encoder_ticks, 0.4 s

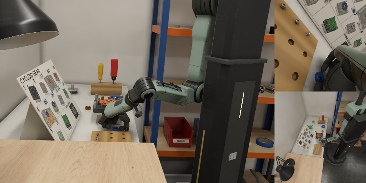R joints -101 -3 109 -41 -92 35, 145 402 1, 30 -23 -93, 63 78 1, 20, tips 22 30 128, 22 85 130, 8 52 89, -13 49 80. Torso joints 635. Base. Camera -864 949 487, 81 -52 -26, -52 -85 7
902,2012,3291,1581,996,2449,20,22,30,128,22,85,130,8,52,89,-13,49,80,635,0,0,2048

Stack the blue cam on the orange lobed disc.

901,2013,3288,1583,994,2448,14,22,33,128,24,78,130,8,52,89,-13,48,80,635,0,0,2048
